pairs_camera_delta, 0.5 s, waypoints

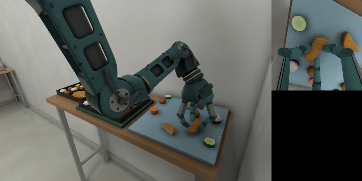R 204 112 495, 8 92 38, -72 -21 67, 33, tips 0 -26 152, 21 12 152, -21 12 151. Base. Camera 345, -9 -92 -38

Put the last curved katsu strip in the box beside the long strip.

position x=-31 y=-50 z=-3 rotation rx=+13.3 ry=+10.3 rz=-2.1 grip=-15 thumb thumb_x=+0 thumb_y=+5 thumb_z=-2 index index_x=-2 index_y=-3 index_z=-1 middle middle_x=+2 middle_y=-3 middle_z=-1 | base forward=+0 left=+0 turn_left=-0.1
